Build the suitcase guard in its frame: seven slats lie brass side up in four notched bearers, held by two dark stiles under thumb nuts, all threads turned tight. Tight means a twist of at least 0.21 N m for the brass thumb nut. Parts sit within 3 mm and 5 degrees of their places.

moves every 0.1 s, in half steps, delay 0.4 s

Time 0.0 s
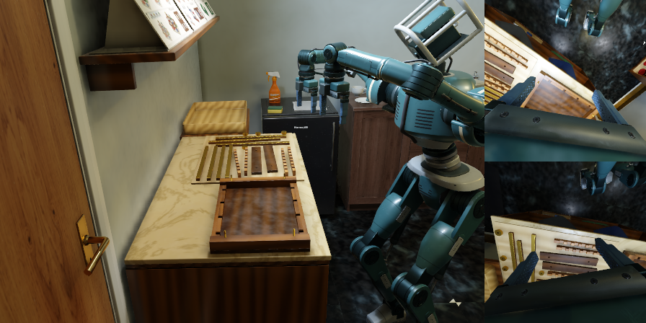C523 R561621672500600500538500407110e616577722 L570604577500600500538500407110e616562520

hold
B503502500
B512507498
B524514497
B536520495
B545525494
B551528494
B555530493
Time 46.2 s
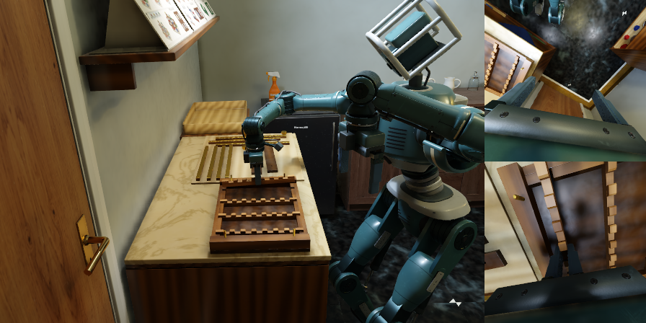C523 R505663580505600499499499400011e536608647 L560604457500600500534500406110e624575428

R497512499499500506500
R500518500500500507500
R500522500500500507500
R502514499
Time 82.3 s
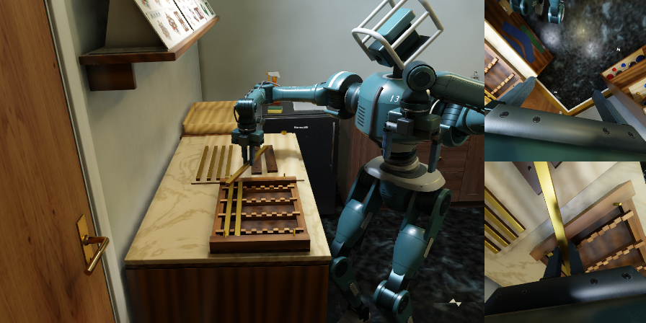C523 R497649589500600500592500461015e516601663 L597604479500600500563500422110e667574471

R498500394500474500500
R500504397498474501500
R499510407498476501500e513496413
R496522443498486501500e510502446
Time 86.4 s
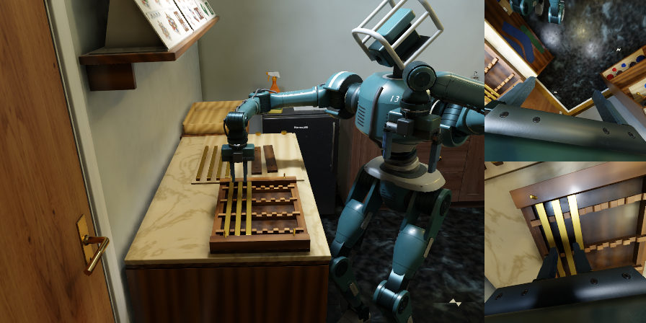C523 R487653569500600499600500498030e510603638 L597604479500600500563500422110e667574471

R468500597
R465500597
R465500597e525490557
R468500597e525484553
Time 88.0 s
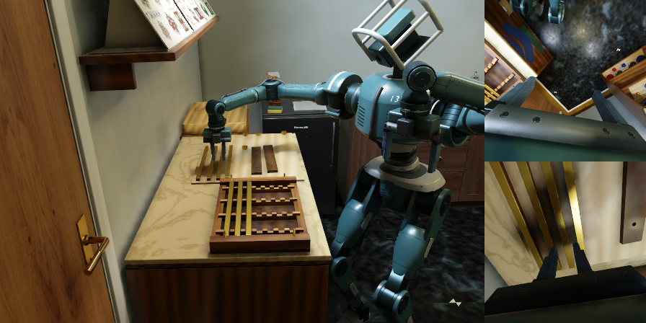C523 R466660632500600499600500498030e524602679 L597604479500600500563500422110e667574471

R500506526500500500496
R501512552
R501518578
R500522588
R500530584
R500538567
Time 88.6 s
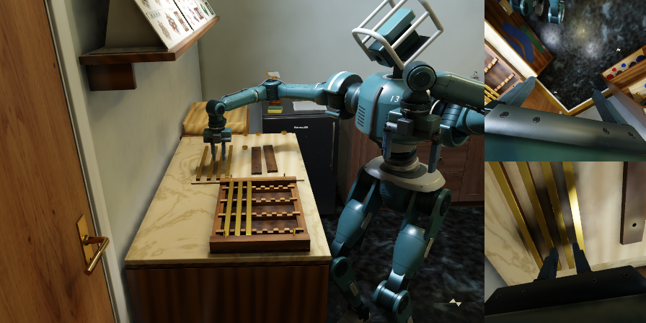C523 R466660634500600499600500498026e525602680 L597604478500600500563500422110e667574471

R501542538
R500538512
R501524502
R500508500
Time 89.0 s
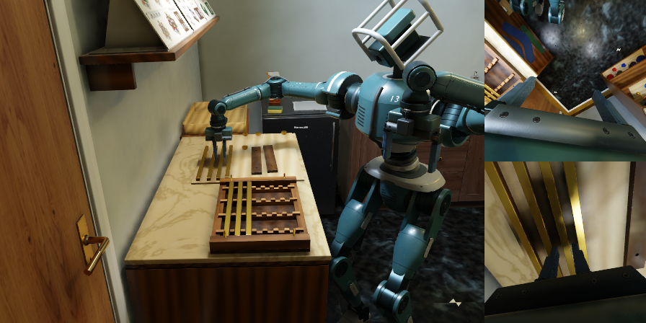C523 R466665651500600499600500498026e531601687 L597604479500600500563500422110e667574471

hold
R499498498500500500474
hold
hold
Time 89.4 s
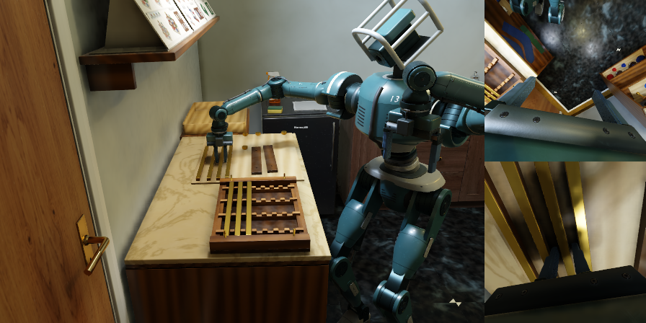C523 R466673656500600499600500498026e532601688 L597604479500600500563500422110e667574471

hold
hold
hold
hold
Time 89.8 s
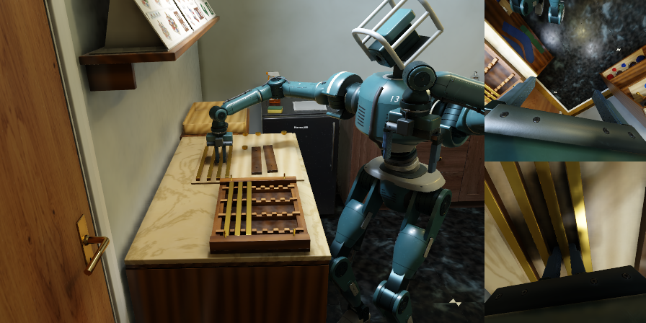C523 R466672656500600499600500498016e532601688 L597604479500600500563500422110e667574471

hold
R500470500
R500436500
R501410494
R506402484
R516418454
R525448424
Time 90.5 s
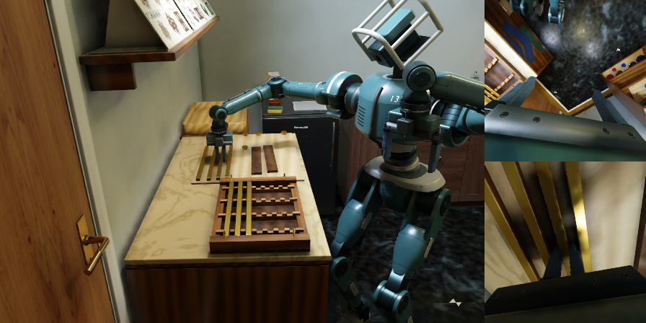C523 R466670656500600499600500498015e532601688 L597604479500600500563500422110e667574471

R532476403
R535492396
R537500395e470502465
R536500393e467502460
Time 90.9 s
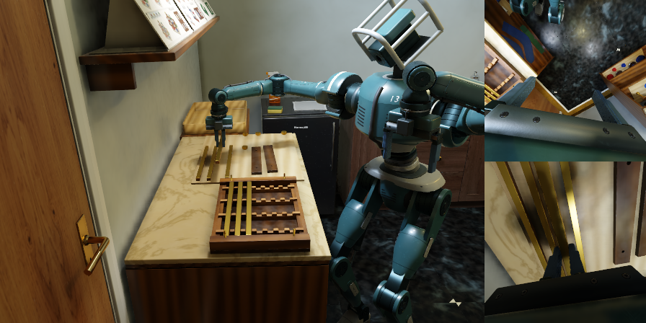C523 R468652651499600499600501498015e533599689 L597604479500600500563500422110e667574471

R536500393e465502454
R537500395
R537498395
R535500396
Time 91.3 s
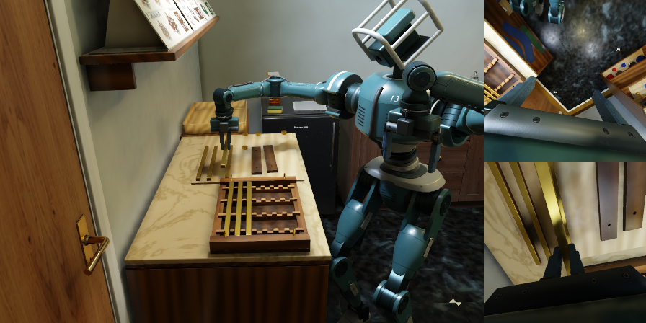C523 R475648630500600500600500498015e527600683 L597604479500600500563500422110e667574471

R535500396
R537500395
R537500395e473498422
R537500395e477496417
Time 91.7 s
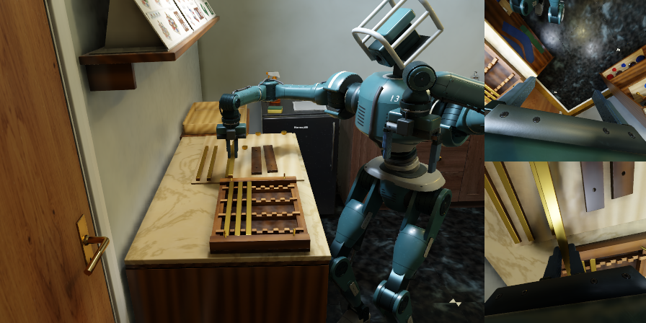C523 R482648610500600500600500498015e520601672 L597604479500600500563500422110e667574471

R535498396
R535498396
R535498396
R538500397
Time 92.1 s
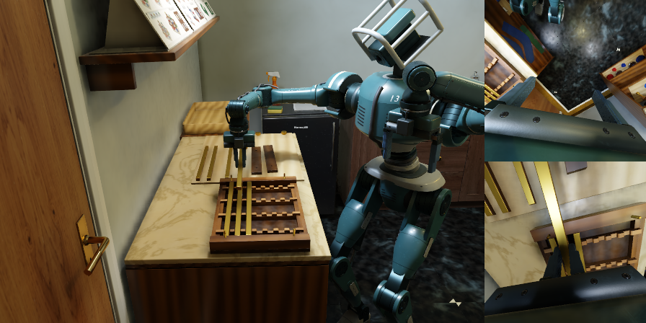C523 R490649585500600500600500498015e513602655 L597604479500600500563500422110e667574471

R536504401
R532510410
R519522445
R507532478
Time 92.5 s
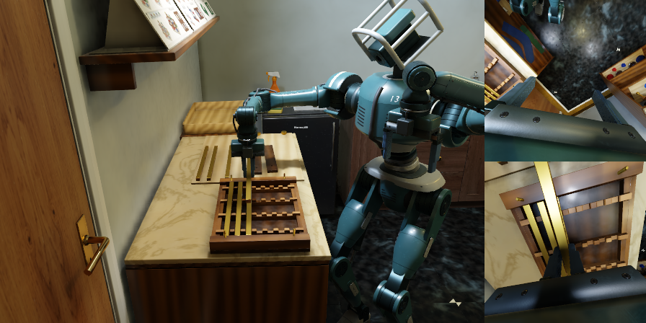C523 R497648562500600500600500498015e510603635 L597604479500600500563500422110e667574472

R501526497
R500512500
hold
R500500500
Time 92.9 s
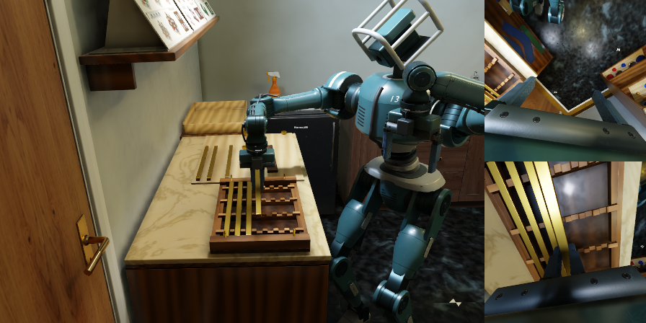C523 R504651544500600500600500498015e512604618 L597604478500600500563500422110e667574471

hold
hold
R499522503504500499500e502504499
R501544504506500498500e503510493
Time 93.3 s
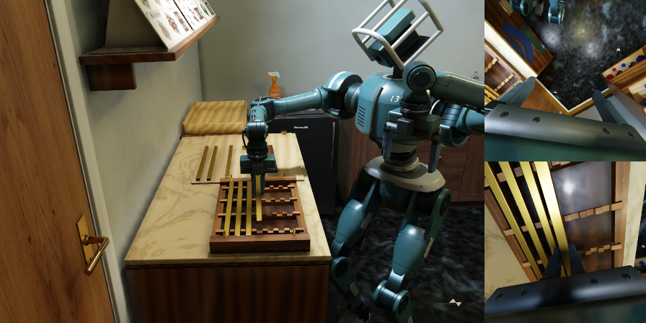C523 R504654544500600500600500498015e512606618 L597604479500600500563500422110e667574471

R501544504504500499500
R500528500
R501516497
R498510494
R499508496
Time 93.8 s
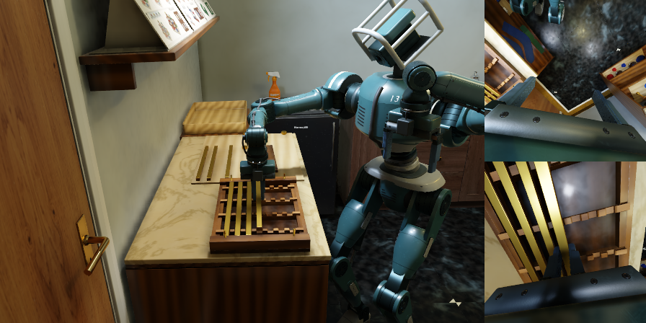C523 R504660544501600502600499498015e512607617 L597604479500600500563500422110e667574471

R501512497497500499500
R502516499496500501500
R500518500
R500512500500500500500
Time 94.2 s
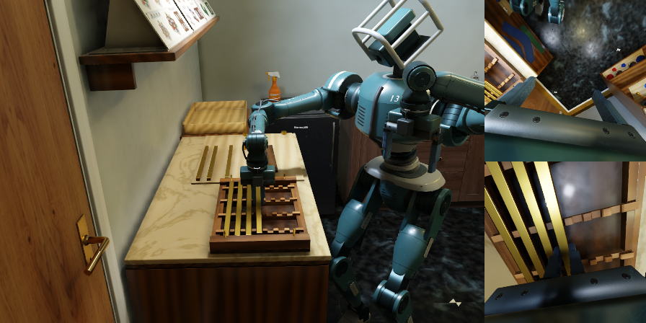C523 R503664544500600503600500498015e513609616 L597604479500600500563500422110e667574471

hold
hold
R500502500500500500510
R500502500500500500508
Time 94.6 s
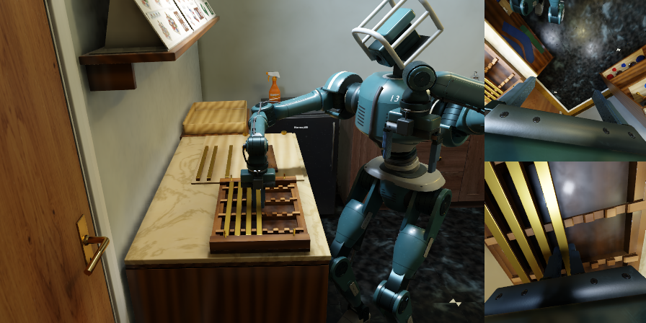C523 R504667544500600500600500498015e513611618 L597604479500600500563500422110e667574471

hold
R500500500
R500496500
R500472500
R498446504500500500519
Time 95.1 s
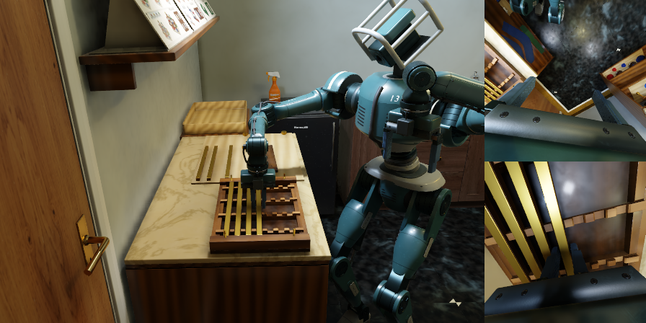C523 R504667544500600500600500498023e513611618 L597604479500600500563500422110e667574471

R491434527
R483440551
R475462576
R471486591499500498500e492486591
R466500598e498494597
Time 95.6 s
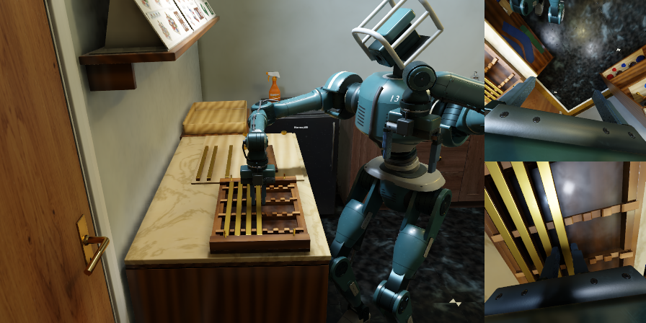C523 R503662544500600500600500498026e512609618 L597604479500600500563500422110e667574471

R466500598e505500592
R468502597e510498584
R468500597e514490584
R468500597
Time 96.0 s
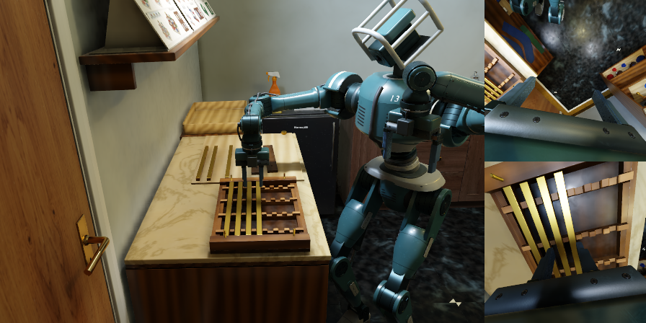C523 R499653559500600500600500498042e510605633 L597604479500600500563500422110e667574471

R468498597
R466500598
R466502598
R468502597
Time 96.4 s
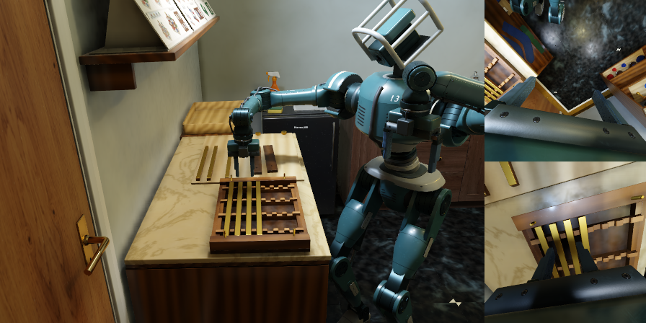C523 R492653580500600499600500498042e512604652 L597604479500600500563500422110e667574471

R468500597
R467498596
R467500596
R470508589
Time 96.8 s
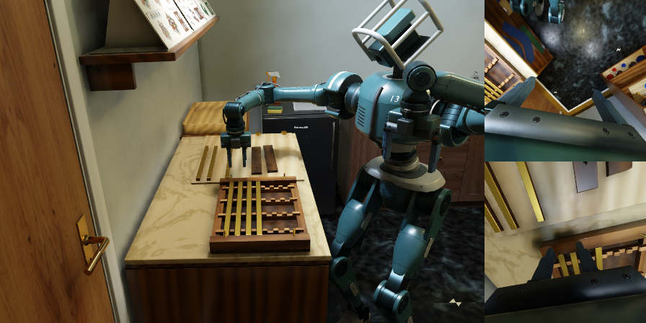C523 R485653601501600499600499498042e518603668 L597604479500600500563500422110e667574471

R475516578
R484526546501500502500
R494532516
R498524501
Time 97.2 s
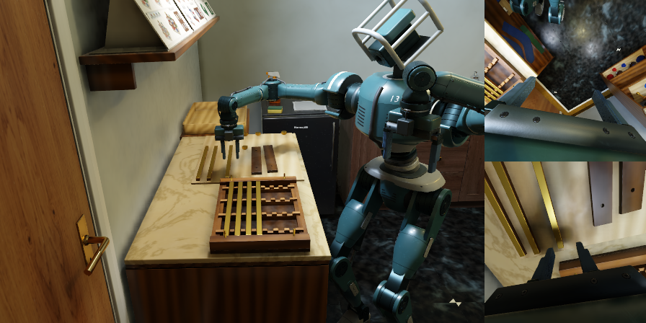C523 R478653622501600499600499498042e525601680 L597604479500600500563500422110e667574471

R500512500
hold
hold
hold
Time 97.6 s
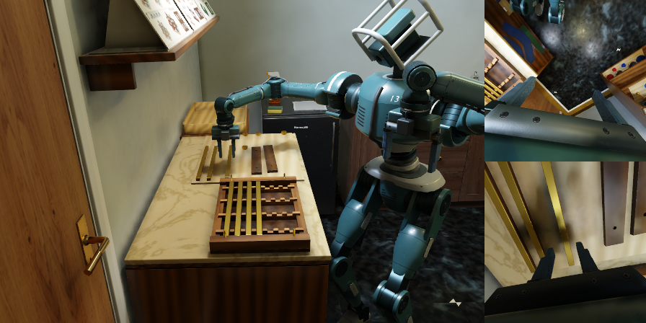C523 R475658633500600499600500498042e528601685 L597604479500600500563500422110e667574471

R501506523500500500484
R501512552
R501518578
R503524589
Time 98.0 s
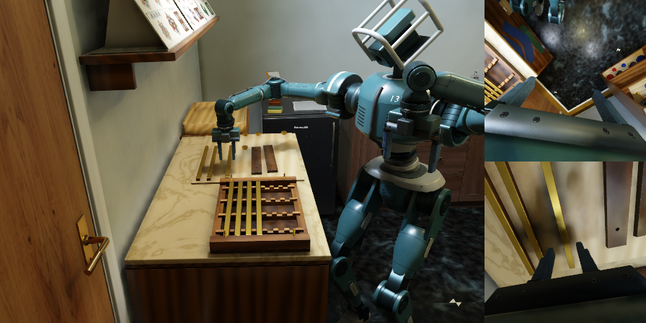C523 R475660633500600499600500498042e528601685 L597604479500600500563500422110e667574471

R503530582
R500536567
R499540539
R500538514
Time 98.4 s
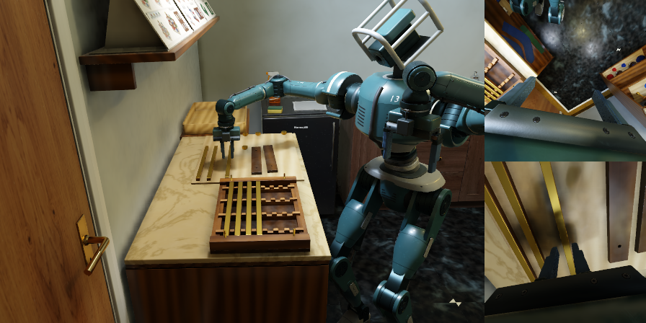C523 R475663645500600499600500498026e533600689 L597604479500600500563500422110e667574471

R501524502
hold
hold
R502500499500500500474
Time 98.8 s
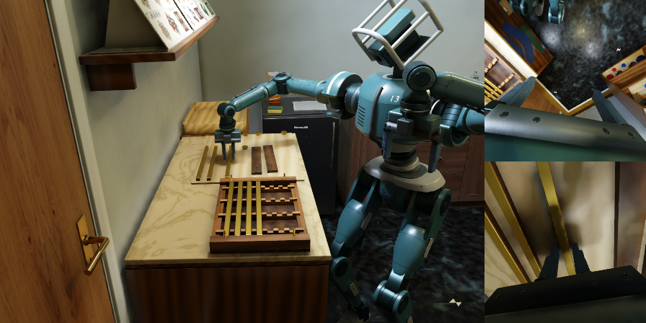C523 R475669656500600499600500498026e537598694 L597604479500600500563500422110e667574471

hold
R500500500
hold
hold
hold
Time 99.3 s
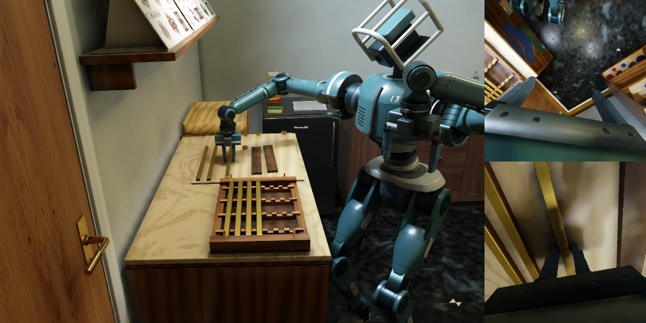C523 R475672656500600499600500498026e537598693 L597604479500600500563500422110e667574471

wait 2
R500470500
R499436498
R501408494
R506402484
R516420454
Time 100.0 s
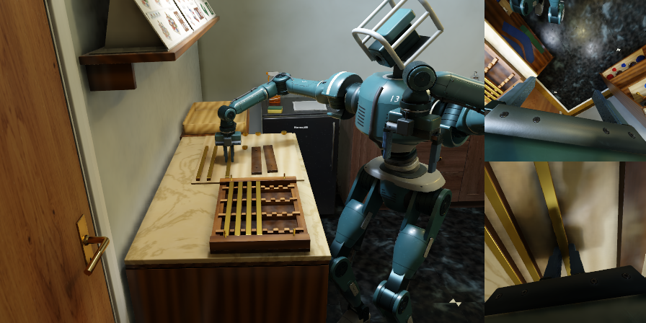C523 R475672656500600499600500498015e537598693 L597604479500600500563500422110e667574471

R525448424
R531476401
R534492394
R536500393
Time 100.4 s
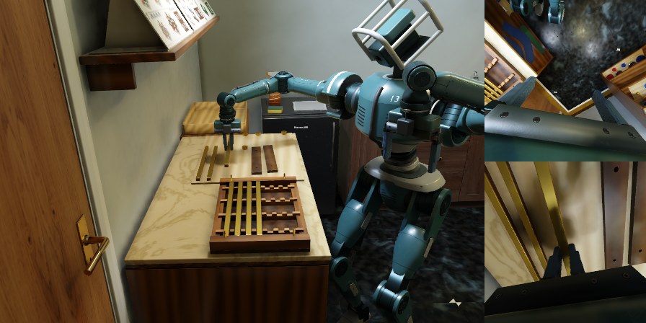C523 R476655655499600499600501498015e539597695 L597604479500600500563500422110e667574471

R535500396e458508458
R535500396e456506450
R534500394e456506443
R534500394
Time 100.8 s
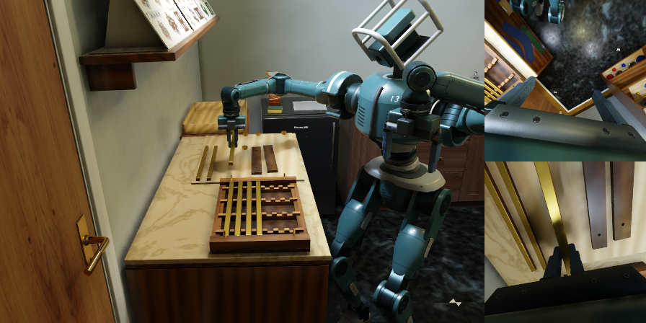C523 R482648636500600500600500498015e533599690 L597604479500600500563500422110e667574471

R537500395
R537500395
R537500395
R534498394
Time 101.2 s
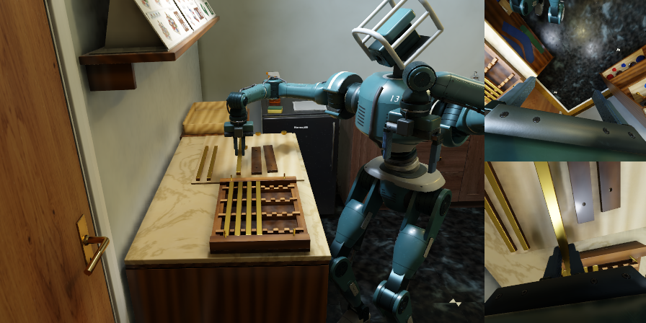C523 R489649613500600500600500498015e524601679 L597604479500600500563500422110e667574471

R534498394e473500410
R535500396
R535500396
R535500396
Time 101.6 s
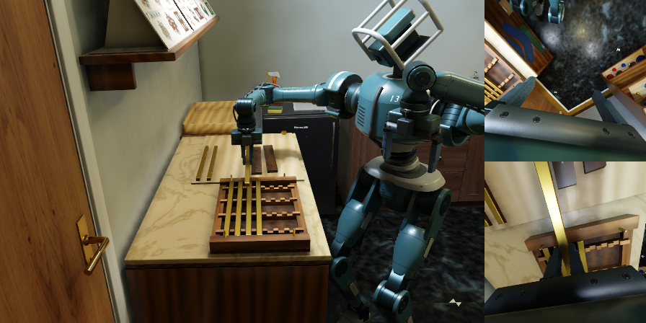C523 R497649591500600500600500498015e515603662 L597604479500600500563500422110e667574471

R535500396
R534502399
R531508408
R520522442
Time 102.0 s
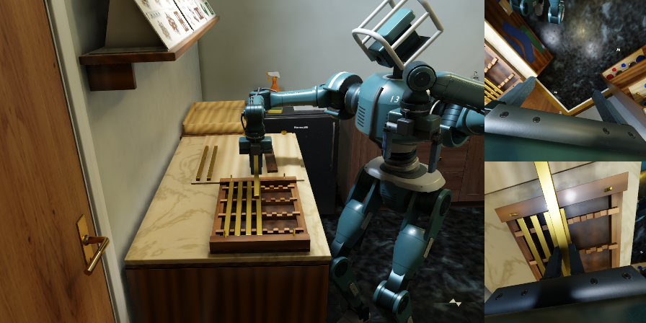C523 R504649568500600500600500498015e510604642 L597604479500600500563500422110e667574472

R507534478
R501526497
R499512503
R500502500
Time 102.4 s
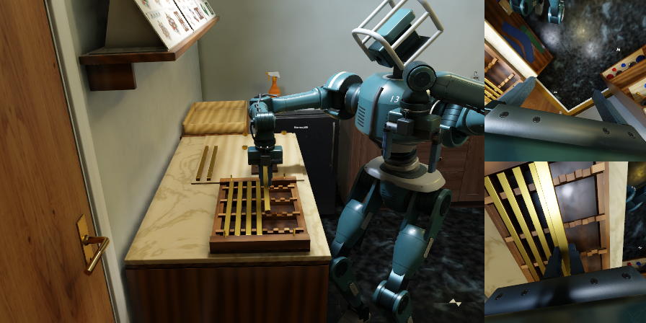C523 R511649547500600500600500498015e511605620 L597604479500600500563500422110e667574472

hold
hold
hold
R499522503503500501500e501500497
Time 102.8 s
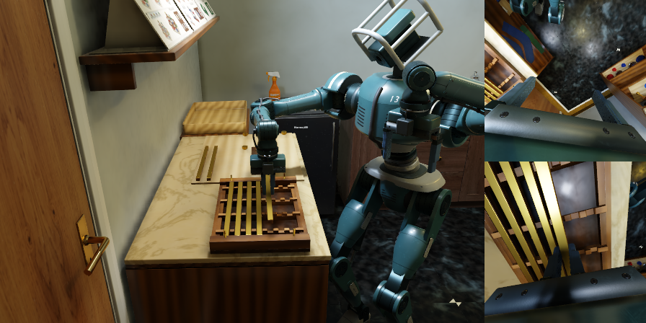C523 R512654544500600500600500498015e512607618 L597604479500600500563500422110e667574472

R501542504506500498500
R501542504
R500530500
R499516498
R499510496
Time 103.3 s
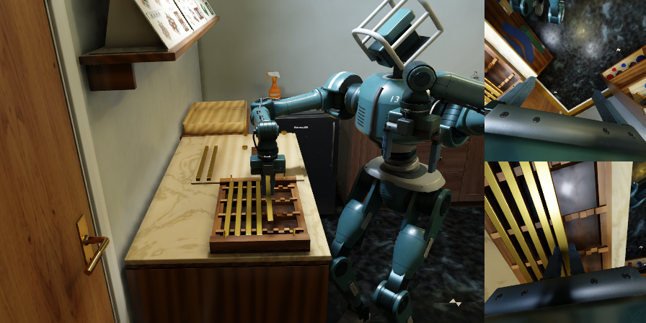C523 R512656544500600501600500498015e512607618 L597604479500600500563500422110e667574472

R499510496498500501500
R501512497
R502516499496500501500
R501518502
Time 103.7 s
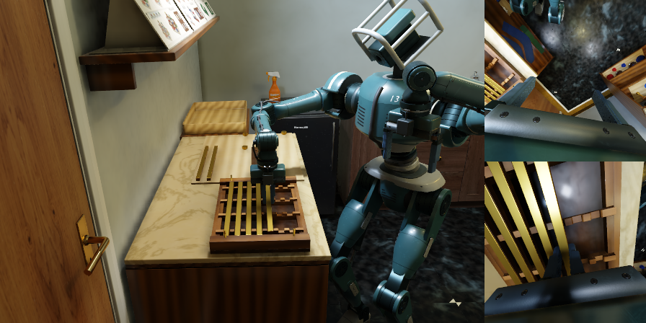C523 R512663544501600503600499498015e513610617 L597604479500600500563500422110e667574471

hold
hold
R500502500500500500500
hold
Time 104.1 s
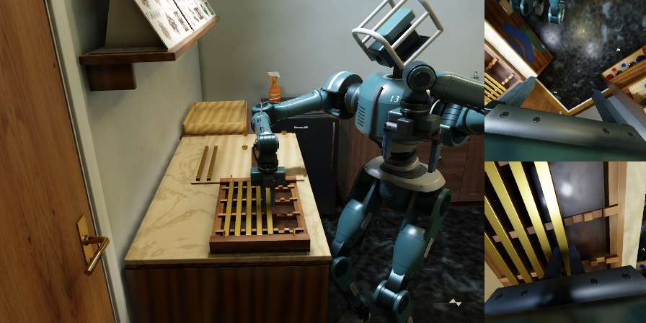C523 R512666544500600501600500498015e513612618 L597604479500600500563500422110e667574471

R500502500500500500510
R500502500500500500508
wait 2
R500496500
R500472500
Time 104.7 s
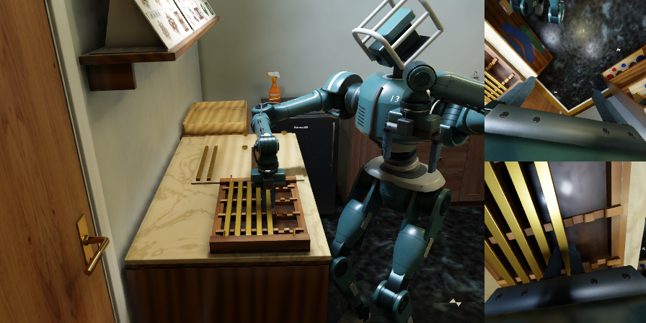C523 R512667544500600500600500498017e513612618 L597604479500600500563500422110e667574471

R498446504500500500519
R485434524
R470440546
R455462567
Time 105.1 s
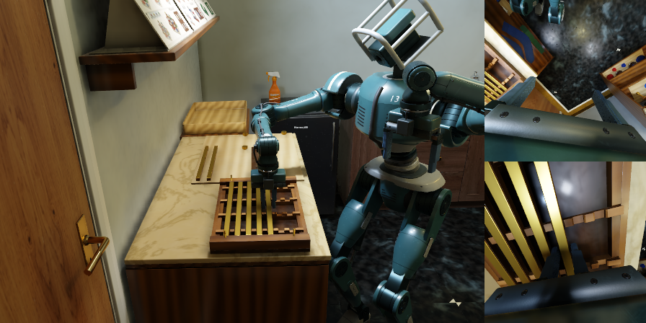C523 R512667544500600500600500498023e513612618 L597604479500600500563500422110e667574471

R448486581
R445500588e497494583
R445502588e501490583
R444500586
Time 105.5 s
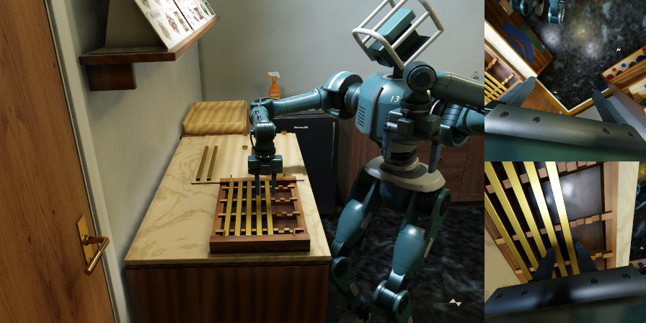C523 R509655549500600500600500498042e511607623 L597604479500600500563500422110e667574471

R444500586500500500500
R444500586
R445500588
R445500588
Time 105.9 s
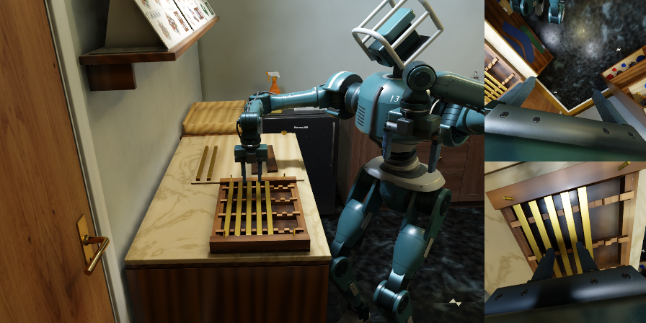C523 R498653567500600499600500498042e510605640 L597604479500600500563500422110e667574471

R444500586
R444500586
R444500586
R445502588e514486536
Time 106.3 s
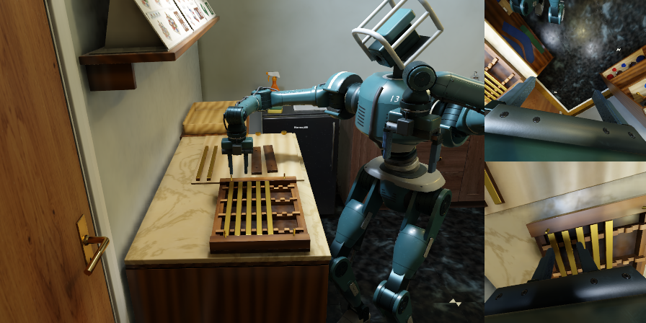C523 R487653583500600499600500498042e513605655 L597604479500600500563500422110e667574471

R445500588
R445498588
R446502585
R450508580
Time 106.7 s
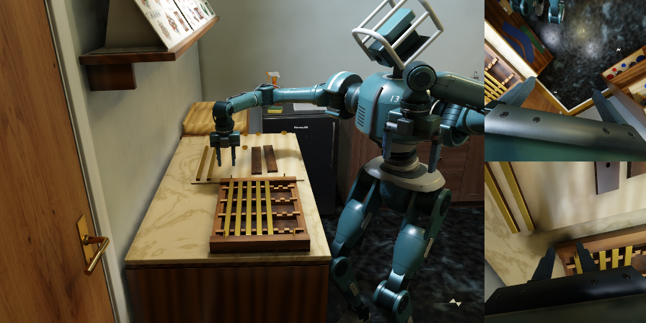C523 R474653604500600499600500498042e517604666 L597604479500600500563500422110e667574471

R458516568
R474526541
R491532515
R498524501
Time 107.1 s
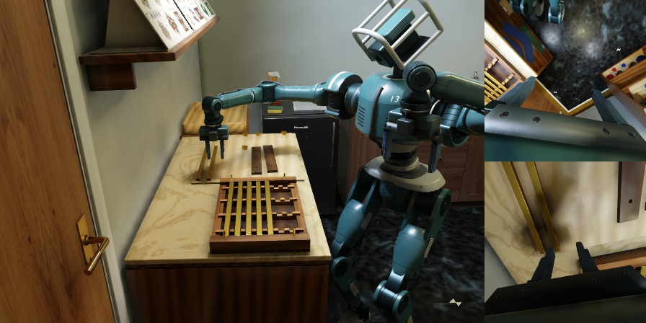C523 R463653623500600499600500498042e519602672 L597604479500600500563500422110e667574472

R501512497
hold
R500500500
hold
